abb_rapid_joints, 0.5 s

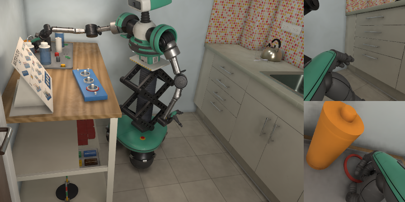R joints 67 51 -41 51 32 -69 51, 630 -595 843, 0 0 -100, 55 -84 1, 8, tips 18 30 106, 18 64 108, 6 43 75, -10 40 66, -22 39 59. L joints -8 32 -39 54 58 -102 -127, -112 350 506, -77 32 -55, 60 63 -48, 96, tips 15 12 123, 21 -106 124, 4 -106 125, -13 -107 122, -28 -104 102. Torso joints 203. Base. Camera 1271 1380 1532, -63 -63 -47, -75 66 12
T_ROB_R: MoveAbsJ [67.4,50.8,-40.5,51.2,31.8,-69.2,51.4], vmax, fine, tool0;
T_ROB_R: g_MoveTo 8.1;
T_ROB_R: Set_thumb [17.6,30.4,106.2];
T_ROB_R: Set_index [17.9,63.8,107.8];
T_ROB_R: Set_middle [6.3,43.3,74.6];
T_ROB_R: Set_ring [-9.9,40.3,66.2];
T_ROB_R: Set_little [-21.6,39.2,59.5];
T_ROB_L: MoveAbsJ [-7.8,32.3,-39.1,54.1,57.8,-101.7,-126.8], vmax, fine, tool0;
T_ROB_L: g_MoveTo 96.0;
T_ROB_L: Set_thumb [15.1,12.0,123.1];
T_ROB_L: Set_index [21.1,-105.7,124.2];
T_ROB_L: Set_middle [4.0,-106.2,125.3];
T_ROB_L: Set_ring [-12.5,-106.9,121.5];
T_ROB_L: Set_little [-28.1,-104.4,102.2];
Set_torso [202.7];
Set_base [0.0,0.0,0.0];

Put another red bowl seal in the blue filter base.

T_ROB_R: MoveAbsJ [67.2,50.5,-40.4,50.5,31.6,-68.6,51.3], vmax, fine, tool0;
T_ROB_R: Set_thumb [17.7,30.7,106.2];
T_ROB_R: Set_index [17.8,63.3,107.8];
T_ROB_R: Set_middle [6.2,43.2,74.6];
T_ROB_R: Set_ring [-9.9,39.8,65.8];
T_ROB_R: Set_little [-21.4,39.2,59.5];
T_ROB_L: MoveAbsJ [-7.9,32.3,-39.1,54.1,57.8,-101.7,-126.7], vmax, fine, tool0;
Set_base [0.1,0.1,0.0];
